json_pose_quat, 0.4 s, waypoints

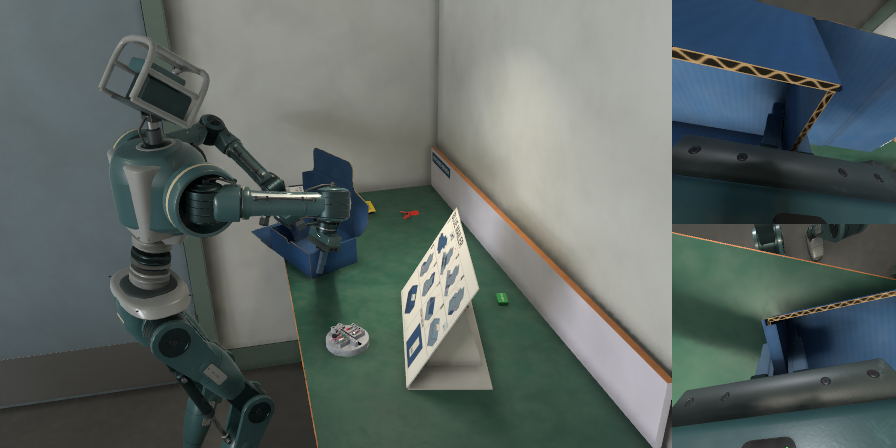R 416 -123 26, -31 0 -95, 2 100 -1, 9. L 486 125 18, 31 -1 -95, 4 100 0, 7. Base. Camera -457 -1550 944, 50 76 -42, 82 -57 -6
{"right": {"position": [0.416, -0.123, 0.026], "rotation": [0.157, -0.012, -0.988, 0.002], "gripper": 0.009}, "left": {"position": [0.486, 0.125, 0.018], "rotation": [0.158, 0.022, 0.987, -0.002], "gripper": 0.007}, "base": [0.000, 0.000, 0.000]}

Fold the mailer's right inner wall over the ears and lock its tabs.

{"right": {"position": [0.416, -0.122, 0.025], "rotation": [0.159, -0.011, -0.987, 0.002], "gripper": 0.000}, "left": {"position": [0.485, 0.126, 0.021], "rotation": [0.158, 0.023, 0.987, -0.002], "gripper": 0.024}}
